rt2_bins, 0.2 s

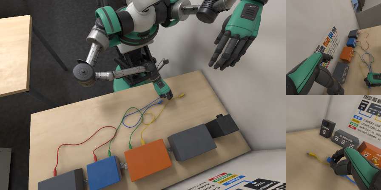R 518 -29 791, 21 31 -93, 98 -1 22, 1, tips 22 55 118, 22 73 127, 4 68 126, -9 33 68, -19 34 62. L 595 -11 1219, 4 -7 -100, -61 78 -8, 96, tips 15 12 123, 21 -106 124, 4 -106 125, -13 -107 122, -28 -104 102. Base. Camera 740 -381 1516, -36 26 -90, 49 87 6

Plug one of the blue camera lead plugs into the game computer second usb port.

0 148 155 132 128 128 98 255 128 128 128 128 128 128 128 128 128 128 128 128 128 128 128 128 128 128 128 128 128 0 128 128 128 128 128 128 128 128 128 128 128 128 128 128 128 128 128 128
